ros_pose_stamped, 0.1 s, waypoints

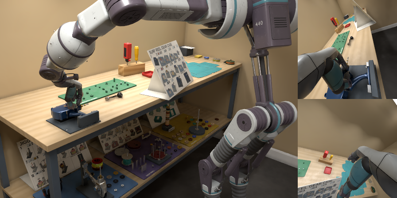R 597 68 567, 0 0 -100, 100 0 0, 119, tips 21 -14 152, 30 130 154, 6 130 155. L 286 760 64, -1 -5 -100, -81 59 -2, 5, tips 24 -40 133, 27 -77 136, 9 -54 91. Base. Camera -923 989 584, 83 -42 -37, -44 -90 3
right_pose: {position: {x: 0.5971, y: 0.0675, z: 0.5669}, orientation: {x: 0.708, y: 0.707, z: 0.001, w: 0.001}}
right_gripper: {position: 0.1190}
right_thumb: {thumb_x: 0.0213, thumb_y: -0.0136, thumb_z: 0.1519}
right_index: {index_x: 0.0299, index_y: 0.1296, index_z: 0.1536}
right_middle: {middle_x: 0.0058, middle_y: 0.1303, middle_z: 0.1545}
left_pose: {position: {x: 0.2863, y: 0.7595, z: 0.0636}, orientation: {x: 0.453, y: -0.891, z: 0.021, w: 0.019}}
left_gripper: {position: 0.0046}
left_thumb: {thumb_x: 0.0241, thumb_y: -0.0403, thumb_z: 0.1334}
left_index: {index_x: 0.0267, index_y: -0.0767, index_z: 0.1360}
left_middle: {middle_x: 0.0086, middle_y: -0.0539, middle_z: 0.0914}
base: {forward: 0.0000, left: 0.0000, turn_left: 0.000}

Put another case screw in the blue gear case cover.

right_pose: {position: {x: 0.5972, y: 0.0676, z: 0.5667}, orientation: {x: 0.707, y: 0.707, z: 0.000, w: 0.000}}
right_thumb: {thumb_x: 0.0212, thumb_y: -0.0135, thumb_z: 0.1519}
left_pose: {position: {x: 0.2864, y: 0.7592, z: 0.0936}, orientation: {x: 0.457, y: -0.889, z: 0.022, w: 0.021}}
left_thumb: {thumb_x: 0.0242, thumb_y: -0.0406, thumb_z: 0.1334}
left_index: {index_x: 0.0267, index_y: -0.0768, index_z: 0.1359}
left_middle: {middle_x: 0.0086, middle_y: -0.0540, middle_z: 0.0928}
base: {forward: -0.0004, left: 0.0003, turn_left: 0.001}
